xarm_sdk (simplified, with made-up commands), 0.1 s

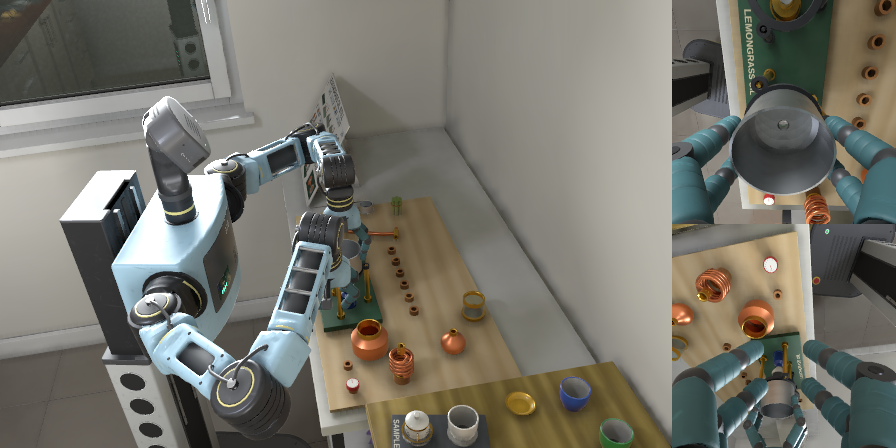R 350 -65 260, -3 34 -94, -100 -9 0, 31, tips 19 -24 131, 19 23 131, -19 23 131, -19 -22 131. L 347 171 184, 0 -1 -100, 97 25 -1, 66, tips 19 40 131, 19 -42 131, -19 -42 131, -19 40 131. Base. Camera 521 -1026 1110, -13 81 -57, 99 10 -8
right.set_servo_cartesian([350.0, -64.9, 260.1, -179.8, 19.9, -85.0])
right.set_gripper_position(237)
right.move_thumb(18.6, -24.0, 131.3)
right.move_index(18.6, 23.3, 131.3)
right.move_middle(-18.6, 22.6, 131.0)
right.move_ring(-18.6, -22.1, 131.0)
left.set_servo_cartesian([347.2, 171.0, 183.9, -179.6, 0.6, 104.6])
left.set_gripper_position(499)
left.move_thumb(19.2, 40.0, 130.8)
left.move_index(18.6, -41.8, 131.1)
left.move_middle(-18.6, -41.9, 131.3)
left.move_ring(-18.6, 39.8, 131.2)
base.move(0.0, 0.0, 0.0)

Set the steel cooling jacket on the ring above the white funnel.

right.set_servo_cartesian([350.0, -65.0, 260.1, -179.8, 19.9, -85.0])
right.set_gripper_position(239)
right.move_index(18.6, 23.6, 131.3)
right.move_middle(-18.6, 22.7, 130.9)
right.move_ring(-18.6, -21.4, 131.2)
left.set_servo_cartesian([347.1, 170.9, 181.5, -179.6, 0.7, 104.6])
left.set_gripper_position(386)
left.move_thumb(18.9, 27.8, 129.5)
left.move_index(18.6, -21.0, 128.4)
left.move_middle(-18.6, -21.6, 129.2)
left.move_ring(-18.6, 19.5, 128.2)
